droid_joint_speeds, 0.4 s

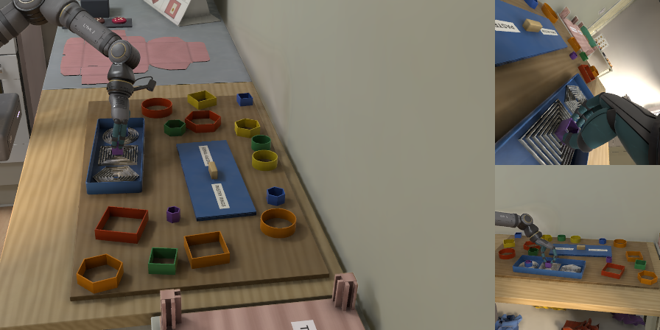R joints -29 56 -68 89 12 56 63, 470 -238 916, -17 -4 -99, -7 -100 5, 22, tips 13 22 104, 18 56 105, 3 56 105. Torso joints 517. Base. Camera 513 -1652 1661, 17 85 -50, 98 -18 3

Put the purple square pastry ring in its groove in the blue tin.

[0.01, 0.03, 0.03, 0.02, 0.02, -0.04, 0.02, 0.91, 0.000, 0.000, 0.000, 0.000, 0.000, 0.000, 0.000, 0.000, 0.000, 0.000, 0.000, 0.000, 0.000]
